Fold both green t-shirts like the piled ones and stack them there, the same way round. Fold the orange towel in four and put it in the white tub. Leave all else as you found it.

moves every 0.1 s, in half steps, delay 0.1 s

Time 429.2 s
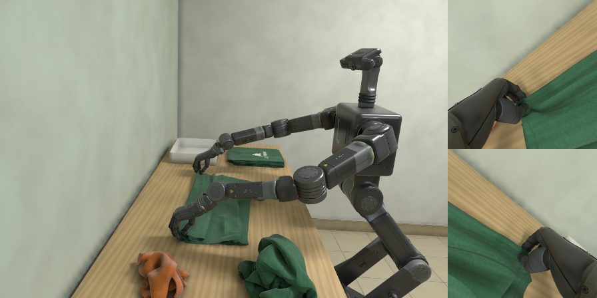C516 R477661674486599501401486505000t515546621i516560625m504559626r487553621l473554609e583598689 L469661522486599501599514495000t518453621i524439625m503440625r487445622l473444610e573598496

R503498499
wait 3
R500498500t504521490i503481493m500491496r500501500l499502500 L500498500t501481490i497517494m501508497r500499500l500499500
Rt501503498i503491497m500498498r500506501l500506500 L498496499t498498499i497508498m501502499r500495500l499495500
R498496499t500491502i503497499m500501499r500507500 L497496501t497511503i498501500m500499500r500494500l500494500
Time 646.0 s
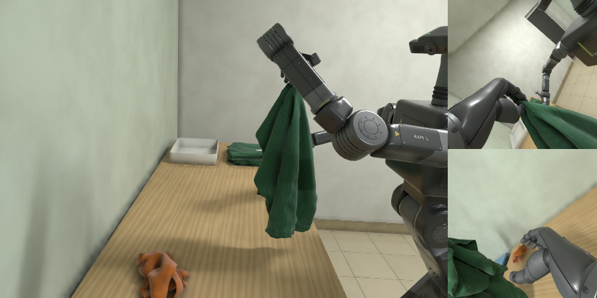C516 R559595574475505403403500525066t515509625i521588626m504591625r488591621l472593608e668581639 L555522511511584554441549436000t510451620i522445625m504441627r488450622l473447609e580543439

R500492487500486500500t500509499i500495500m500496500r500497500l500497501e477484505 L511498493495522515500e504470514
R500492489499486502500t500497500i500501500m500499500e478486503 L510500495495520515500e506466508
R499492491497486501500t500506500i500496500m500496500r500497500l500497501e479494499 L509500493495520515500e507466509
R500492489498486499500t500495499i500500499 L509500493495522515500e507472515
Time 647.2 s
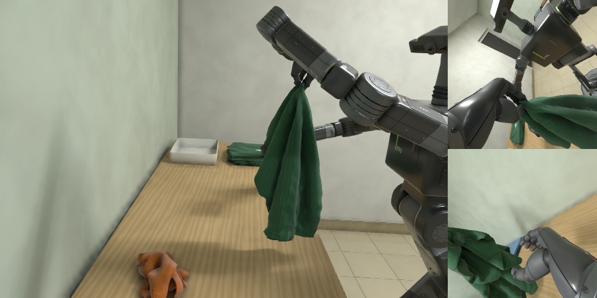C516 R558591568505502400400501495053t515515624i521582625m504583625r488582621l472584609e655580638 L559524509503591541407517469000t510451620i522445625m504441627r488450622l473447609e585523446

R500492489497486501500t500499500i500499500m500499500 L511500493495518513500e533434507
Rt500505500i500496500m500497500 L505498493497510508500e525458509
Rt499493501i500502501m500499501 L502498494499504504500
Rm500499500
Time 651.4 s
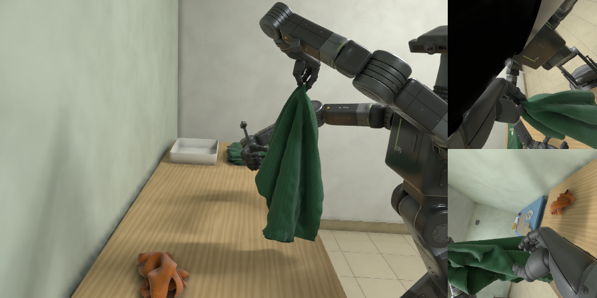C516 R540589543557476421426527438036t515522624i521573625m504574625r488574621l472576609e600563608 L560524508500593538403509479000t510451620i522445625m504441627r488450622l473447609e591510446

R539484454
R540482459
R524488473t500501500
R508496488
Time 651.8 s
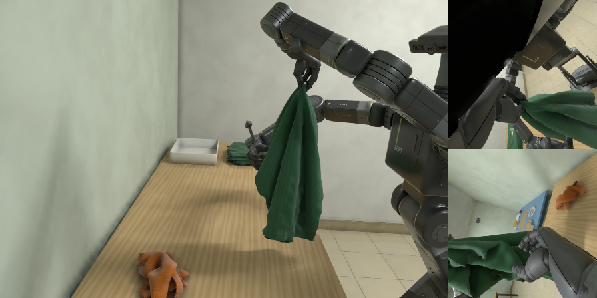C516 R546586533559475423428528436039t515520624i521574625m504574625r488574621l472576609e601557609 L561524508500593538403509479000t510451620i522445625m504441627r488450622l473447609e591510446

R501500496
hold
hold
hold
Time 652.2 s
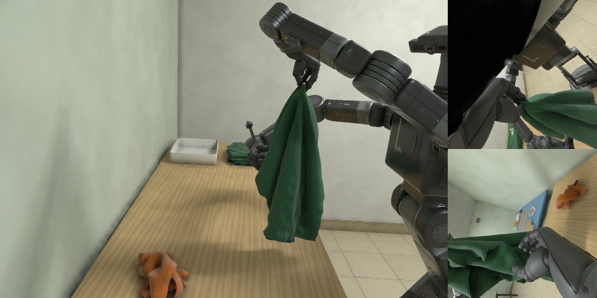C516 R546586533559475423428528436038t515520624i521574625m504574625r488574621l472576609e601557609 L560524508500593538403509479000t510451620i522445625m504441627r488450622l473447609e591510446

hold
hold
hold
hold
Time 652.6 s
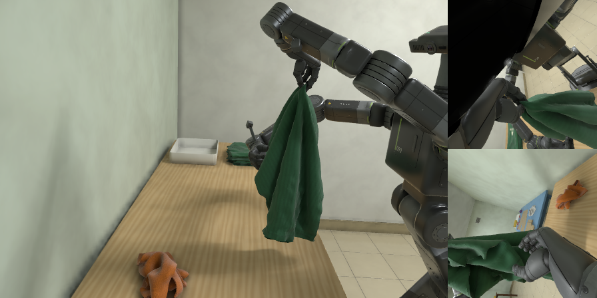C516 R547586533559475423428528436038t515520624i521574625m504574625r488574621l472576609e601557610 L561524508500593538403509479000t510451620i522445625m504441627r488450622l473447609e591510446

hold
hold
hold
hold
hold
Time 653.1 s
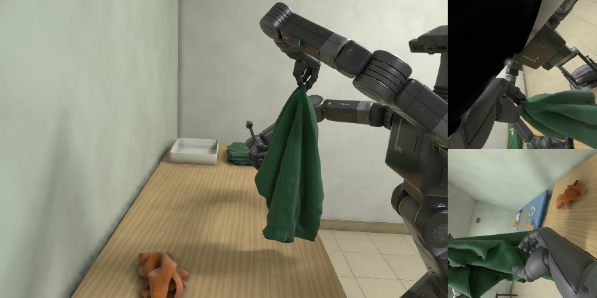C516 R547586533559475423428528436038t515520624i521574625m504574625r488574621l472576609e601557610 L560524508500593538403509479000t510451620i522445625m504441627r488450622l473447609e591510446

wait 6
R512496483
R521494469
R528492463
R528492463
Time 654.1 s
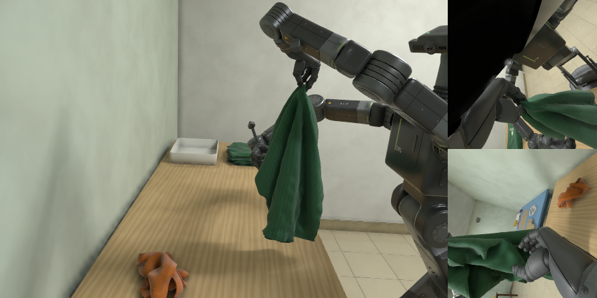C516 R549586529559475423428528436038t515520624i521574625m504574625r488574621l472576609e601557610 L560524508500593538403509479000t510451620i522445625m504441627r488450622l473447609e591510446

R528494463
R525494466
R516496478
hold
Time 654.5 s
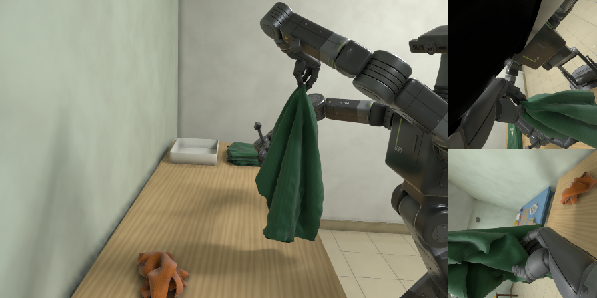C516 R554585522559475423428528436038t515520624i521574625m504574625r488574621l472576609e602556611 L561524508500593538403509479000t510451620i522445625m504441627r488450622l473447609e591510446

hold
Rt500502500i500498500m500497500r500498500l500498500
Rt500505499m500499500r500495500l500495500
Rt501514497i500493499m500497499r500495500
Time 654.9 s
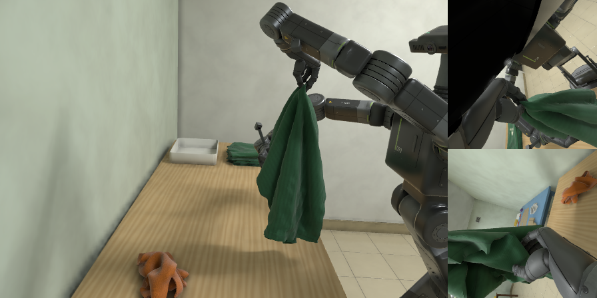C516 R554585522559475423428528436036t515521624i521573625m504573625r488573621l472575609e602556611 L560524508500593538403509479000t510451620i522445625m504441627r488450622l473447609e591510446

Rt502522495i500489498m500495499r500495500l500496500
Rt502521494i500489497m500494498l500497500
Rt501517495i499490498m500493499r500497500l500497500
Rt500509497m500494499r500496500l500495500
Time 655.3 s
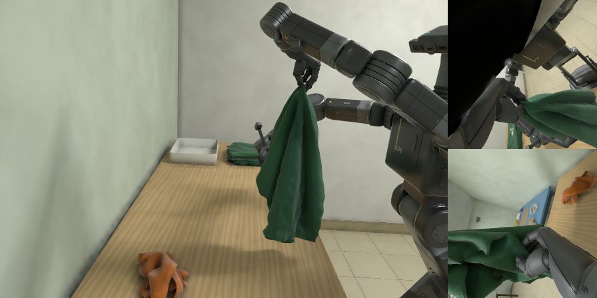C516 R554585522559475423428528436010t517540620i521563623m504568624r488568621l472570609e602556611 L561524508500593538403509479000t510451620i522445625m504441627r488450622l473447609e591510446

Rt500502500i500497500r500496500
Rt500503500i500495499m500496500r500495500l500495500
Rt500502500r500496500
Rt500505499i500494499m500497500r500496500l501497500
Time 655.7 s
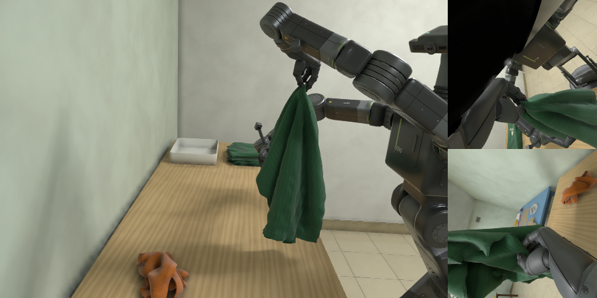C516 R554585522559475423428528436001t517545619i521560623m504562623r488563621l472565609e602556611 L560524508500593538403509479000t510451620i522445625m504441627r488450622l473447609e591510446

Rt501508497i500492498m500497499r500497500l501497500
Rt501511495i500490497m500496499
Rt502516492i499487495m500495498r500498500l500497500
Rt502519490i499485494m500494498r500498500
Rt503521488i499483493m501494498
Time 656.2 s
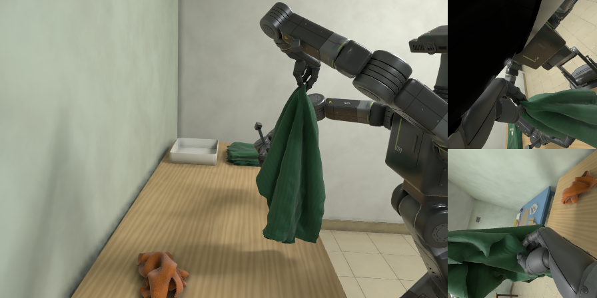C516 R554585522559475423428528436000t517546620i521560624m504558623r488559621l473561609e602556611 L560524508500593538403509479000t510451620i522445625m504441627r488450622l473447609e591510446

Rt503522488i499482493m501494498r500498500l500499500
Rt503522487m501494498l500499500
Rt503523487i500481493m500493498r500498500l500498500
hold
Ri500480492
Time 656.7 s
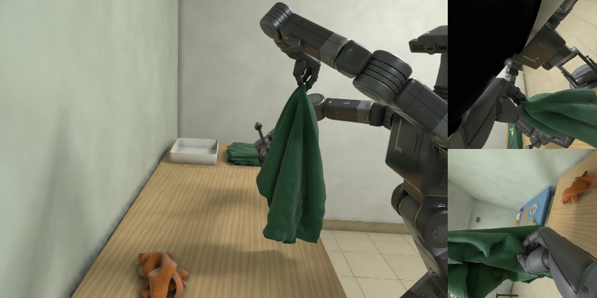C516 R554585522559475423428528436000t517547620i521560625m504557623r488556621l472558609e602556611 L560524508500593538403509479000t510451620i522445625m504441627r488450622l473447609e591510446

Rt503524487i497480492m500492497r500498500l500498500
hold
hold
Rt505524486i502478491m501491496r500499500l500499500
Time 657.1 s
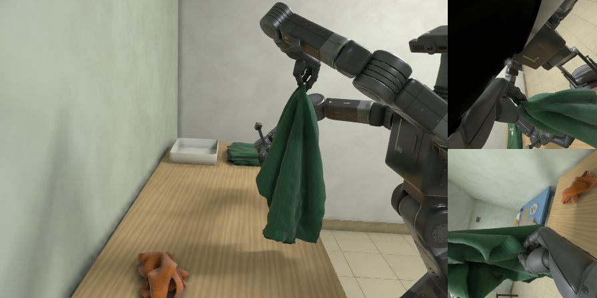C516 R554585522559475423428528436000t514548620i518560625m503557624r488554621l472556609e602556611 L560524508500593538403509479000t510451620i522445625m504441627r488450622l473447609e591510446

Rl500499500
Rr500499500
Rt504523486i491485493m501489495r500498500l500498500
Ri491487494
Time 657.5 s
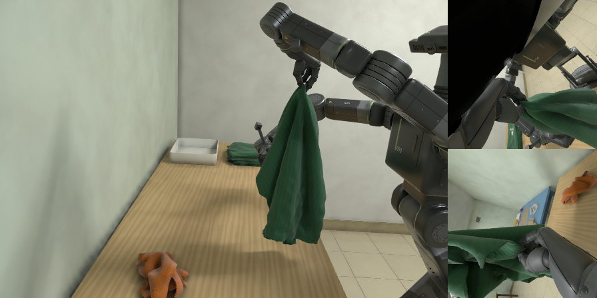C516 R554585522559475423428528436000t515550620i529552624m504557625r488553621l472555609e602556611 L560524508500593538403509479000t510451620i522445625m504441627r488450622l473447609e591510446

Rt505523486i493486493m501489495
Rt507523487i498482492
hold
hold
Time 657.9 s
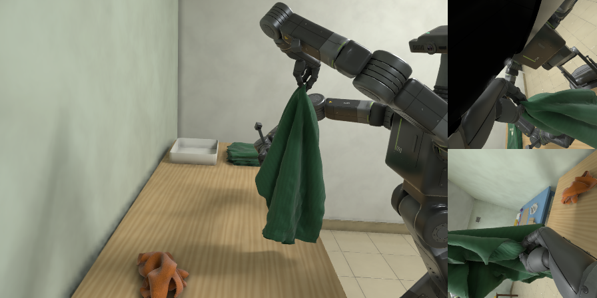C516 R554585522559475423428528436000t512551619i523555625m503559626r488552622l472553609e602556611 L560524508500593538403509479000t510451620i522445625m504441627r488450622l473447609e591510446

Rm501486494r500499500
Rt507523486l500499500
hold
Rt507524486i497481491
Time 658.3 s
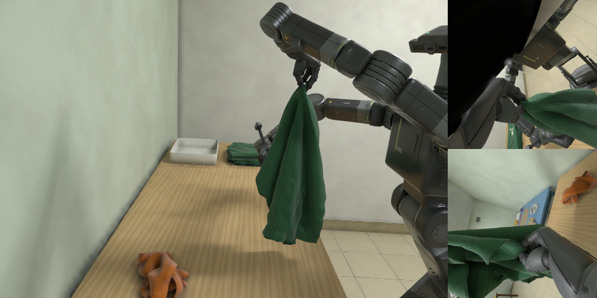C516 R554585522559475423428528436000t512551620i523555625m503559626r488551622l472553609e602556611 L560524508500593538403509479000t510451620i522445625m504441627r488450622l473447609e591510446

hold
hold
hold
hold
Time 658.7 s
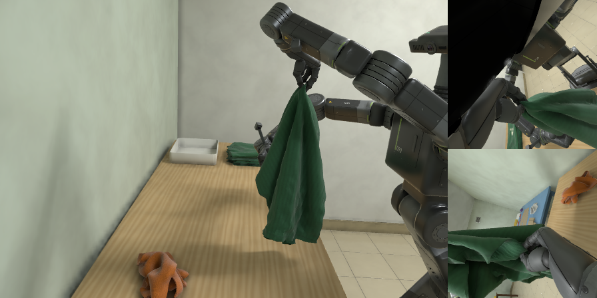C516 R554585522559475423428528436000t510551619i518556625m502560627r488551622l472552609e602556611 L560524508500593538403509479000t510451620i522445625m504441627r488450622l473447609e591510446

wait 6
R503494499499502502500
R502486507499510510500 L504502495501492498500
R500474519499516521500 L503506492499486496500e493516476
R500470523500520525500 L503508491498482495500e490522475
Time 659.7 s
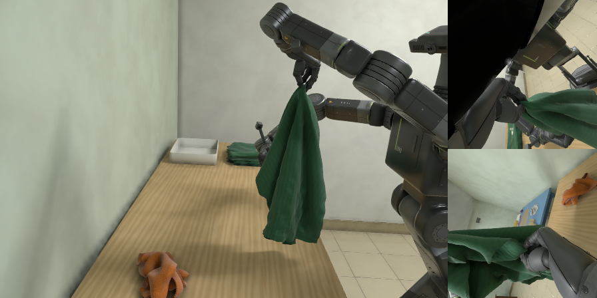C516 R554584522557476421426526438000t510551619i518556625m502560627r488551622l472552609e603555613 L560525508500593538403509477000t510451620i522445625m504441627r488450622l473447609e591510445

R500468523502522526500 L503508492498482495500e492524476
R500470523500522523500 L503506492498482495500e492522476
R500468523500520523500 L501506492498482495500e493522476
R498470523502520524500 L501508492498482495500e493522476
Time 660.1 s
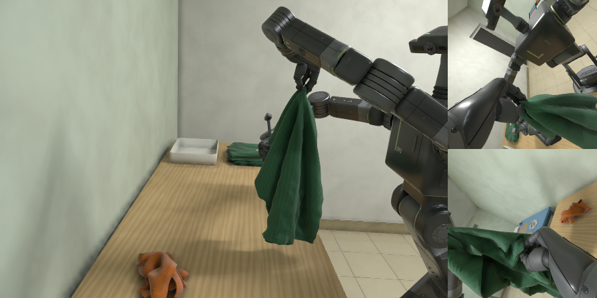C516 R553578527548486413414511451000t510551619i518556625m502560627r488551622l472552609e611554621 L560527507499593536407512464000t510451620i522445625m504441627r488450622l473447609e589515439

R499470521505520523500m503485493 L501508492498482495500e493528478
R501468522505520523500 L503506492498482495500e495524479
R502470520503520520500 L503508492498482495500e497522478
R502468520503520520500 L503508492499482496500e498518476
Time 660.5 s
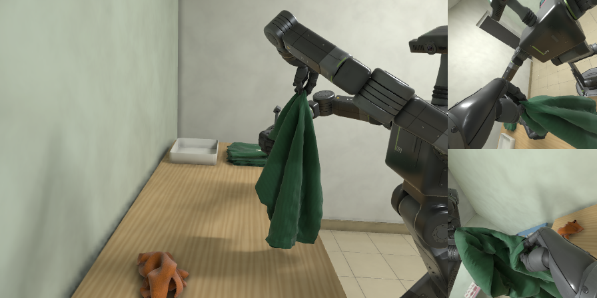C516 R552573532536496407407497464000t510551619i518555625m503560627r488551622l472552609e618553627 L560529505498594534414515452000t510451620i522445625m504441627r488450622l473447609e588520434

R502470520505520521500 L501508492500482494500
R502470520507518522500 L503506492500482494500
R502470518508518520500 L502508494500482494500
R502468518509518518500m500484492 L502508494499482496500e498518480
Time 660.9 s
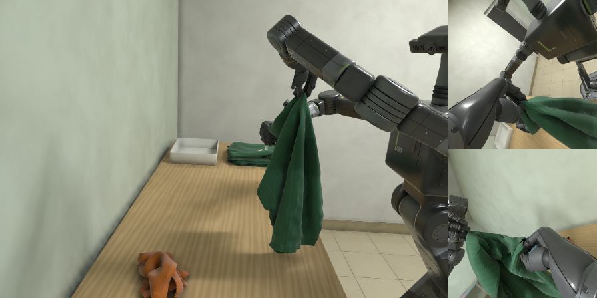C516 R551567537523504403404484477000t509551619i518555625m504560628r488551622l472552609e625552632 L560531504497594533421518441000t510451620i522445625m504441627r488450622l473447609e588523429

R503470516509518518500 L500508494499482496500e498522482
R503470516509518518500 L502506494500482494500
R503470516509518518500i502480491 L502508494500482494500
R503468516511516517500 L502506494500482494500
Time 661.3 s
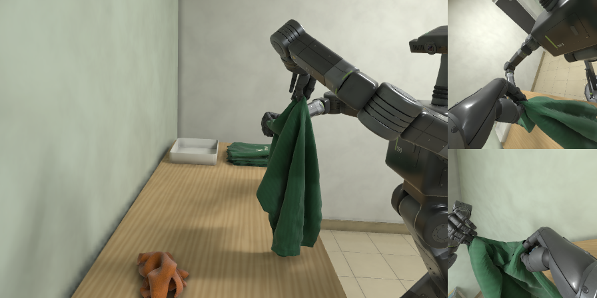C516 R551562540508512401405472488000t508551619i517556625m502560627r488551622l472552609e632552636 L559533504497595532431521431000t510451620i522445625m504441627r488450622l473447609e588526424

R504468514514516515500 L501508496500482494500
R504468512514516514500r500499500 L501508496502482494500e500520483
R505470510514516514500i499481491 L501508496501482496500e500522483
R502468511514516515500 L501508496501482496500
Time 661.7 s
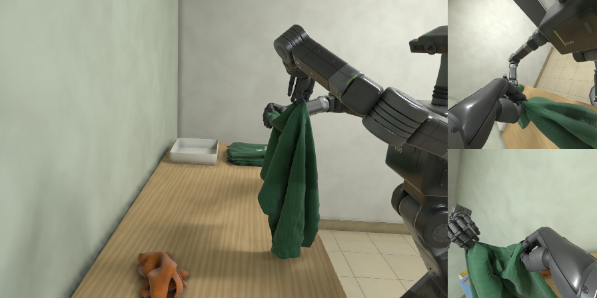C516 R551556544495521402407463497000t509552619i521554625m502560627r488551622l472552609e637551638 L559535503497595532441524423000t510451620i522445625m504441627r488450622l473447609e589529420

R502468511514516515500 L503506497500482494500
R505464510518518515500 L503510499501478492500
R507458511522518516500 L502512501503476492500
R507454511526520517500 L502512501505474493500
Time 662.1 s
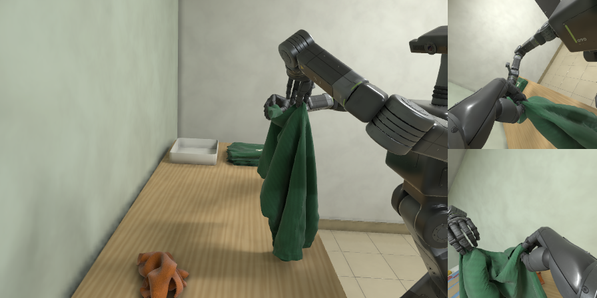C516 R550550547480531407412453503000t509552619i520555625m502560627r488551622l472552609e641550640 L559537503497595531454526415000t510451620i522445625m504441626r488450622l473447609e590531416

R507456509526520516500 L502512501505474493500
R507460505525516513500 L502510501503476492500
R505466504522512510500 L502508501502480494500
R506470502520512509500 L501508503504484495500
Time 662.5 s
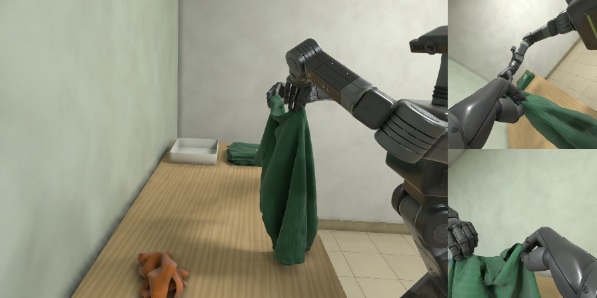C516 R551542550464544418418443505000t509552619i520555625m502560627r488551622l472552609e645541640 L559540504496594533472531409000t510451620i522445625m504441626r488450622l473447609e592533410

R506470502520512509500 L501508503504484495500e510500484
R506468502521512507500 L501508503503482497500e512496483
R506468500523510508500 L503506503503482497500e512496483
R509468499523510508500 L503506503504482495500
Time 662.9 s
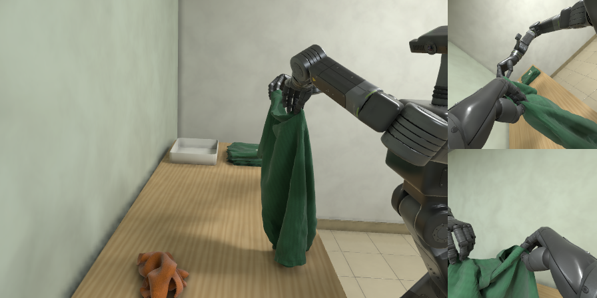C516 R551536551455553428422437503000t509552619i520555625m502560627r488551622l472552609e648533639 L559543505495594534484533407000t510451620i522445625m504441626r488450622l473447609e594534407

R507468498523510506500e507466492 L502506505504482495500
R506470500523510506500e503472491 L502510505503482497500
R507470498525508507500e501478492 L502508505503482497500
R507470498525508507500e499478491 L502508505503482497500
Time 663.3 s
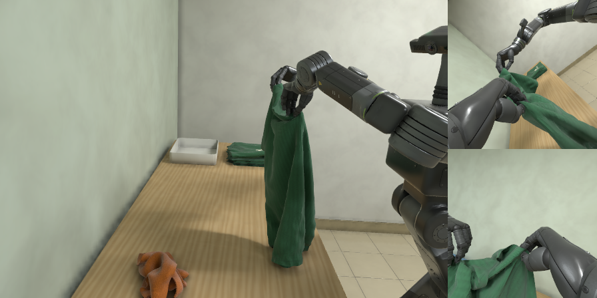C516 R551530552447561441425433497000t509553619i520555625m502560627r488551622l472552609e649525637 L559545507493593536498536407000t510451620i522445625m504441626r488450622l473447609e596533404

R505470498523510506500e497478490 L502508505505484498500
R505468498523510506500e495478490 L502508505505484498500
R508468496526508505500e493480489 L502508505506482496500
R508468496528508504500e491478488 L502506507505482498500
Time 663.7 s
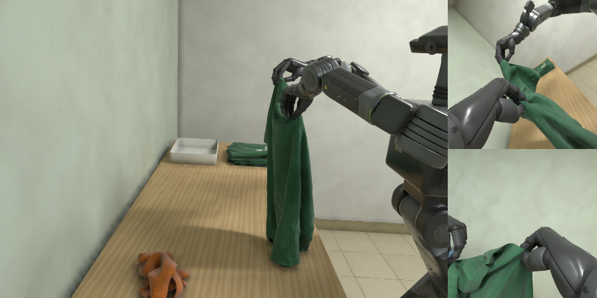C516 R552525553441568456428431490000t509553619i520555625m502560627r488551622l472552609e649521635 L558547508491592538510539408000t510450620i522445625m504441626r488450622l473447609e598533402

R508470496527508503500 L502508507505482498500
R506470496526508505500 L502508507505482498500
R506472496524508504500 L502508505503484497500i497520491
R506480496516506503500e495484490 L504504501t508483492i498515494m501511495r500498500l500499500
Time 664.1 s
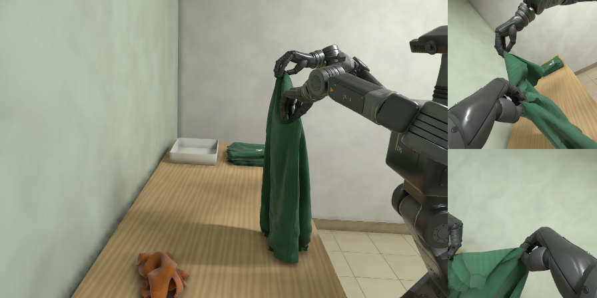C516 R553519553437573474429432481000t509553619i520554625m502560627r488551622l472552609e647515632 L558549510488591540523542412000t510450620i522445625m504441626r488450622l473447609e600531400

Lt505500500i498505498m501505497r500494500l500495500
R502498501 L501500496t504515504i497495500m500499499r500490500l500493500
L501500498502500501500i498497500m500502498r500494500
L501500496t506521504i498491500m500496498r500491500l500491500
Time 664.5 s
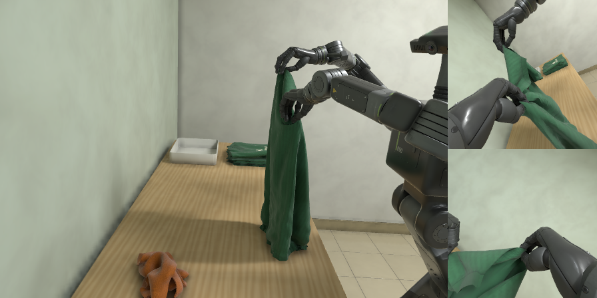C516 R553517553436574481429433478000t509553619i520554625m502560627r488551622l472552609e647513631 L558550510488591540526542413000t510453621i522444625m504440627r488445622l473444609e601530400

Lt504511502i499496500m500499499r500497500l500496500
L504498495t501508500i500493500m500493500r500493500l500492500
Lt499501500i500498500m500497501r500497500l500497500
L503500497t499504500i500494500m500492501r500492500l500492500
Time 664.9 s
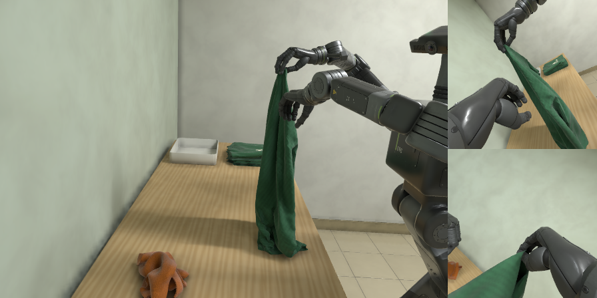C516 R553517553436574481429433478000t509553619i520554625m502560627r488551622l472552609e647513631 L558550510487590541526543413019t516472625i521437625m504438625r488438622l472436609e601531399

R503494499 L503502492501500498500t499501500i500498500m500497500r500497500l500497500
R502480494499502502500 L505508472506498496500t500506500i500493500m500493500r500493500l500493500
R503466491498504506500 L508516452513496492500t500501500i500498500m500499500r500499500l500499500
R505458487497506508500 L509522438516496491500t500506500i500494500m500494500r500494500l500494500e539544448
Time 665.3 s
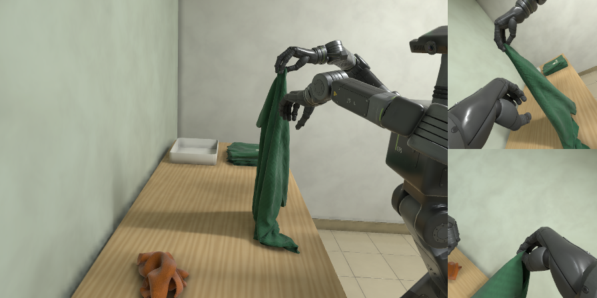C516 R553516553435574481429432479000t509553619i520554625m502560627r488551622l472552609e647513630 L559551508489590542528543414027t515474624i521432625m504432625r487431622l472430609e602532397

R503456484500506506500 L510522436518498491500t500502500i500498500m500499500r500499500l500498500e543546449
R505454487500506506500 L511520438518498491500t500507500i500493500m500493500r500493500l500493500
R503456491499506508500e487490489 L512522441517498489500t500502500i500499500m500499500r500499500l500498500
R503458492497506508500e486494491 L509522444517498489500t500507500i500494500m500493500r500493500l500494500
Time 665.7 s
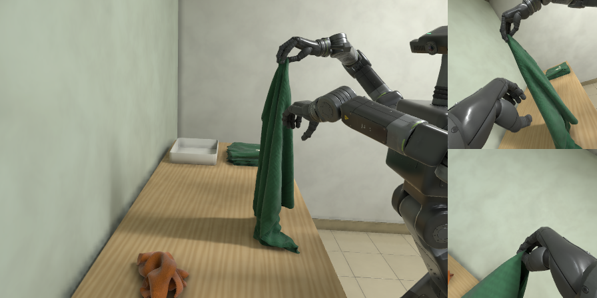C516 R553507550431570483432429482000t509553619i520554625m502560627r488551622l472552609e646508628 L561556495493585553533552421037t515479624i521427625m504427625r487427622l472425610e611542386

R500462494498506506500 L508522448516498491500l500496500
R501474496499504504500 L506514466
L505504487503500497500i500498500
R504496501499500502500
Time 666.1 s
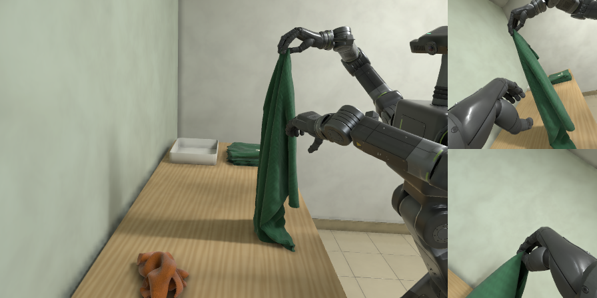C516 R553500549428567485434426485000t509553619i520554625m502560627r488551622l472552609e644507626 L562560485497579561537558427049t515485624i521422625m504421625r487421622l472419610e620550380

hold
R501498503
hold
L500498500
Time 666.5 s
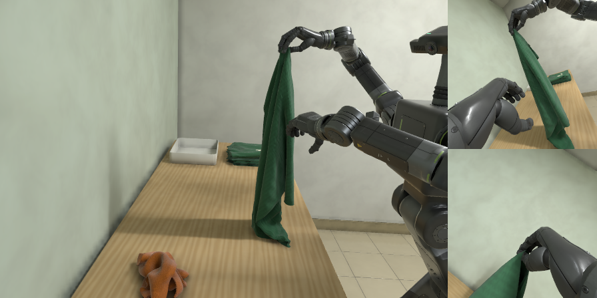C516 R553500549427567484435426486000t509553619i520554625m502560627r488551622l472552609e644507626 L562560485498579561538558427050t515486624i521421625m504421625r487420622l472419610e620550380

R502498501 L499498502
hold
hold
hold
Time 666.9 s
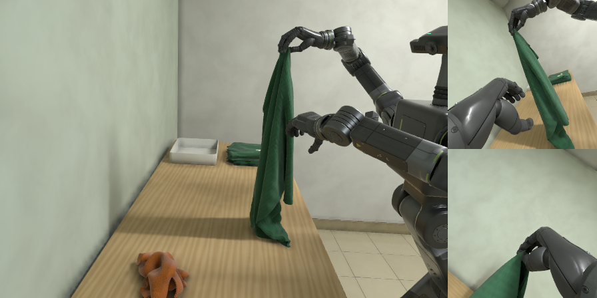C516 R553500549427567484435426486000t509553619i520554625m502560627r488551622l472552609e644507626 L562560485498579561538557427050t515486624i521421625m504421625r487420622l472419610e619550380

hold
hold
R500498500
hold
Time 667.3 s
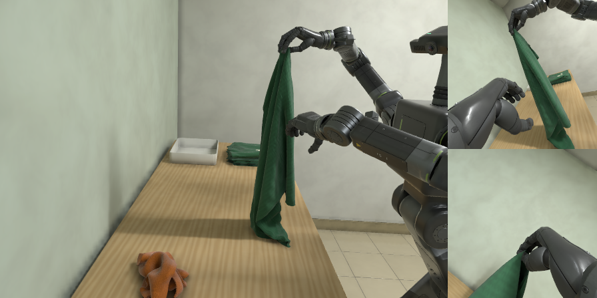C516 R553500549427567484435426486000t509553619i520554625m502560627r488551622l472552609e644507626 L562560485498579561538557427050t515486624i521421625m504421625r487420622l472419610e619550380

R502498501
hold
hold
hold
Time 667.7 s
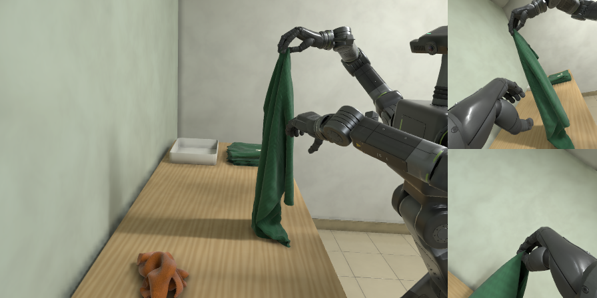C516 R553500549427567484435426486000t509553619i520554625m502560627r488551622l472552609e644507626 L562560485498579561538557427050t515486624i521421625m504421625r487420622l472419610e619550380

hold
hold
hold
hold
